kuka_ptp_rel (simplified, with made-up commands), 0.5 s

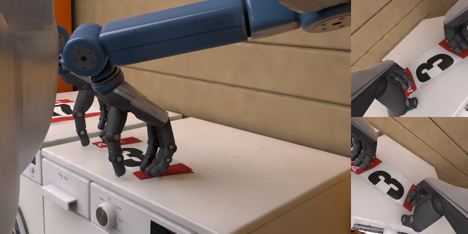R joints 80 36 -106 121 52 -103 143, 595 -163 25, -4 5 -100, 58 -82 -7, 40, tips 21 36 177, 30 97 178, 5 97 178, -18 98 173, -39 101 155. L joints 61 23 -71 85 62 -60 2, 784 -34 25, -3 5 -100, -58 81 6, 41, tips 22 -36 177, 30 -97 178, 5 -98 178, -18 -98 173, -39 -100 155. Torso joints 423. Camera -275 -304 349, 97 6 -23, 7 -100 4

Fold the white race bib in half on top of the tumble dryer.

R: PTP_REL {A1 3.29, A2 1.33, A3 2.07, A4 3.59, A5 3.88, A6 -2.93, A7 0.10}
R: GRIP(39.8)
L: PTP_REL {A1 2.32, A2 0.85, A3 1.78, A4 1.86, A5 1.69, A6 -2.71, A7 0.33}
L: GRIP(40.8)
